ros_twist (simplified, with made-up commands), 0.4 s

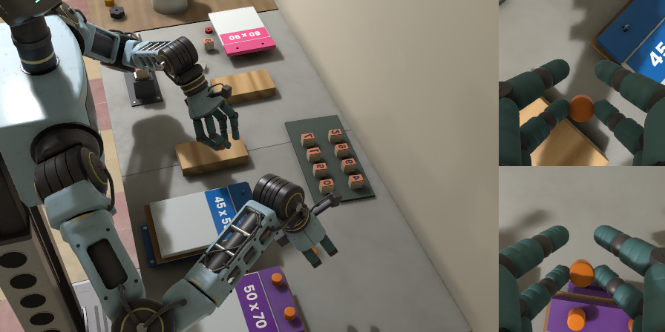R 493 -325 138, 43 6 -90, 16 -99 1, 18, tips 19 -17 131, 19 17 131, -19 17 131, -19 -17 131. L 396 22 136, 33 -47 -82, -74 -67 8, 18, tips 18 17 131, 19 -17 131, -19 -18 131, -19 17 131. Base. Camera 162 -948 1101, 20 66 -73, 96 -29 0

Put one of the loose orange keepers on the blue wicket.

right_twist: {linear: {x: -0.018, y: 0.006, z: 0.000}, angular: {x: 0.00, y: -0.02, z: 0.03}}
right_gripper: {position: 0.018}
right_thumb: {thumb_x: 0.000, thumb_y: 0.000, thumb_z: 0.000}
right_index: {index_x: 0.000, index_y: 0.000, index_z: 0.000}
right_middle: {middle_x: 0.000, middle_y: 0.000, middle_z: 0.000}
right_ring: {ring_x: 0.000, ring_y: 0.002, ring_z: 0.000}
left_twist: {linear: {x: 0.006, y: -0.186, z: -0.038}, angular: {x: 0.28, y: 0.09, z: 0.11}}
left_gripper: {position: 0.018}
left_thumb: {thumb_x: 0.000, thumb_y: 0.000, thumb_z: 0.000}
left_index: {index_x: 0.000, index_y: 0.000, index_z: 0.000}
left_middle: {middle_x: 0.000, middle_y: 0.001, middle_z: -0.002}
left_ring: {ring_x: 0.000, ring_y: 0.000, ring_z: 0.000}
cmd_vel: {linear: {x: 0.000, y: 0.000}, angular: {z: 0.000}}
